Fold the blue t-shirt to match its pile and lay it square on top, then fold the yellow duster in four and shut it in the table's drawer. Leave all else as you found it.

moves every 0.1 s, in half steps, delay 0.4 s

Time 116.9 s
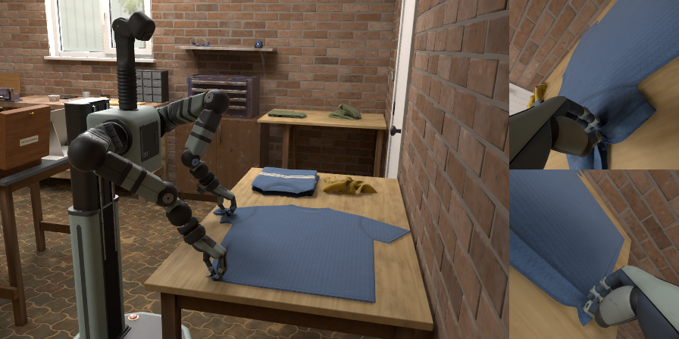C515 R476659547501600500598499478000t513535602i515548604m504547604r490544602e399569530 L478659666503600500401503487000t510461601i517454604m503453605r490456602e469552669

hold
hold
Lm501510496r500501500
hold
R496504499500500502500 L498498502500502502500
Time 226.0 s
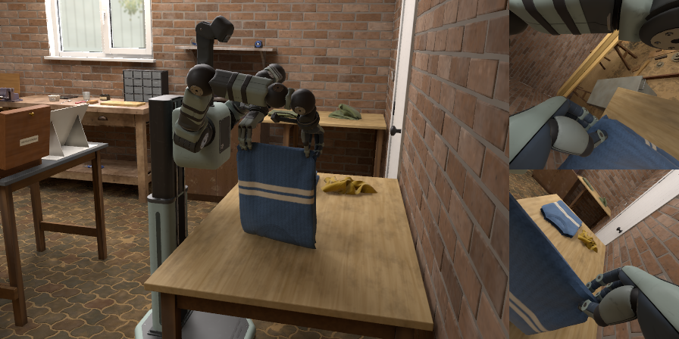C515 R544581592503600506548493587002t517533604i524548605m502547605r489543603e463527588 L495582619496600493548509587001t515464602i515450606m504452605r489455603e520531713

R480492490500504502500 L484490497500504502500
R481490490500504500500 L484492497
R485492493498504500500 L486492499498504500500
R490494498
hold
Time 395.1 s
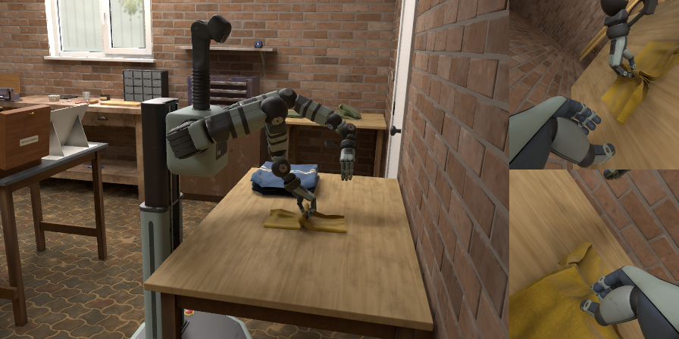C515 R552652655500600500599500486000t514535603i518548605m503546604r489544603e516552619 L592627692498599486514514598032t512483605i518438605m503438605r489437602e535556746

R498458500
R498458498
R496458497e482468497
R496458499
R498458500
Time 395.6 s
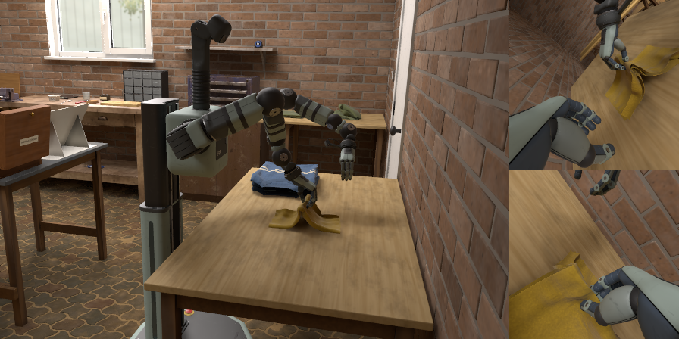C515 R552642655500600500599500486000t514535603i518548605m503546604r489544603e513544617 L592627692498599486514514598032t512483605i518438605m503438605r489437602e535556746

R498460498
R498460498
R498462498
R498464500498498500500
R496466499
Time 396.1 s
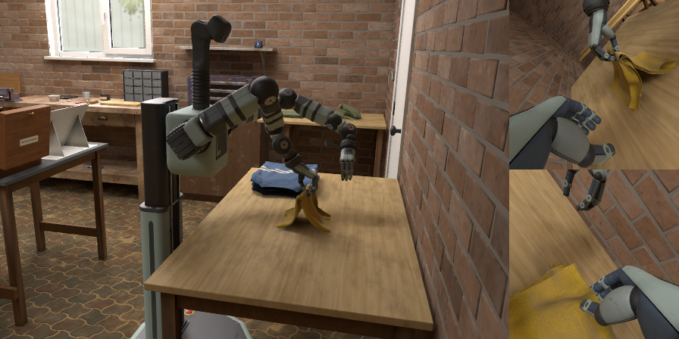C515 R552631655500600500599500486000t514535603i518548605m503546604r489544603e508536615 L592627692498599486514514598032t512483605i518438605m503438605r489437602e536556746

R496468499
R498470500
R498474498
R498478498
R498482500
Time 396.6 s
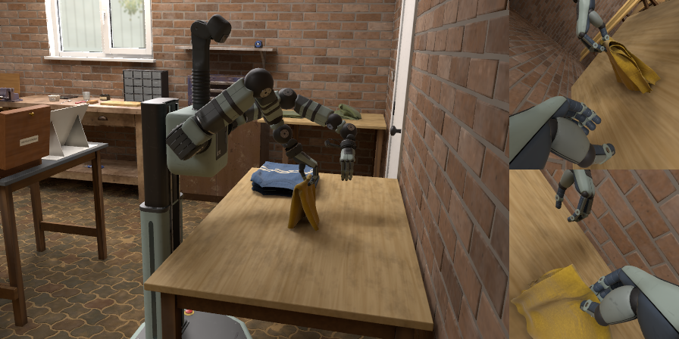C515 R552621655500600499599500486000t514535603i518548605m503546604r489544603e504530613 L592627692498599486514514598032t512483605i518438605m503438605r489437602e536556746

R498488500
hold
hold
hold
hold
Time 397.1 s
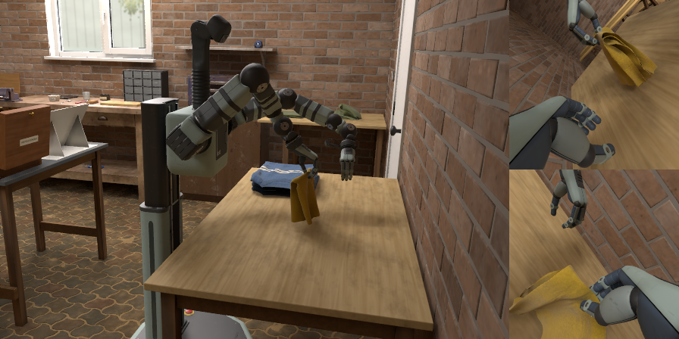C515 R552615655500600500599500486000t514535603i518548605m503546604r489544603e501527612 L592627692498599486514514598032t512483605i518438605m503438605r489437602e536556746

hold
hold
hold
hold
hold
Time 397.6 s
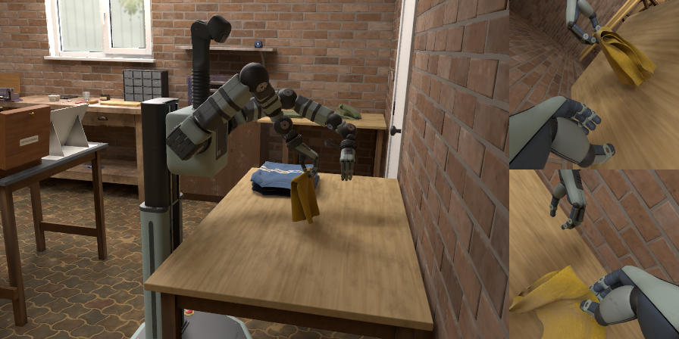C515 R552614655500600500599500487000t514535603i518548605m503546604r489544603e501526612 L592627692498599486514514598032t512483605i518438605m503438605r489437602e536556746

hold
hold
hold
hold
hold
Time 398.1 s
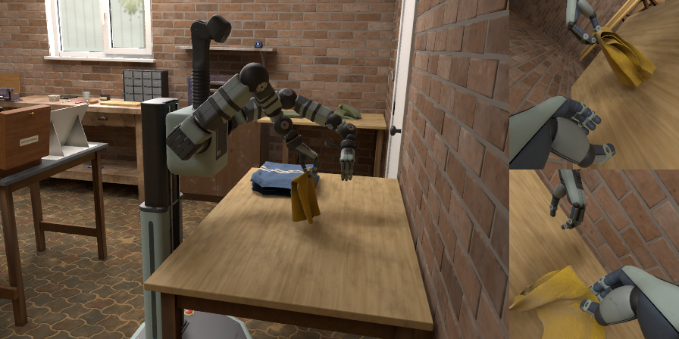C515 R552614655500600499599500487000t514535603i518548605m503546604r489544603e501526612 L592627692498599486514514598032t512483605i518438605m503438605r489437602e536556746

hold
hold
hold
hold
hold
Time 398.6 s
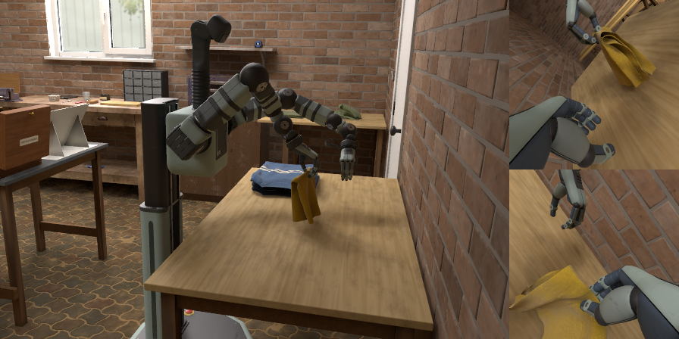C515 R552614655500600499599500487000t514535603i518548605m503546604r489544603e501526612 L592627692498599486514514598032t512483605i518438605m503438605r489437602e536556746

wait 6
B499500500
B493502500
B484506500
R492496500500500500500 B474510499
B466513499
B458516500
